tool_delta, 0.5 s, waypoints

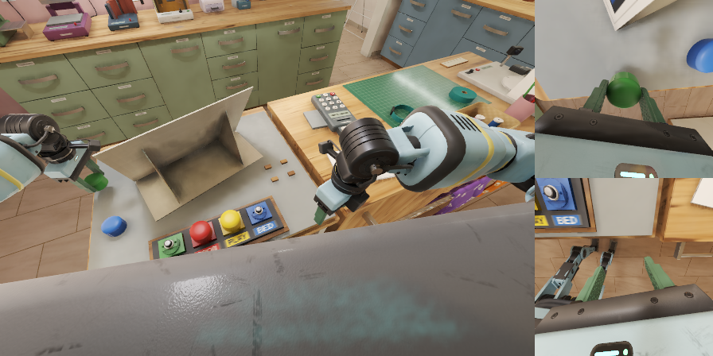R 151 434 220, -1 100 0, 82 1 58, 70. L -540 517 364, 0 100 2, 6 2 -100, 53. Base. Head -9 54. Camera 599, 0 81 59, 100 0 0

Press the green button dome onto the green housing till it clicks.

R500499501500500500500 L519609482500501500490 B500500500
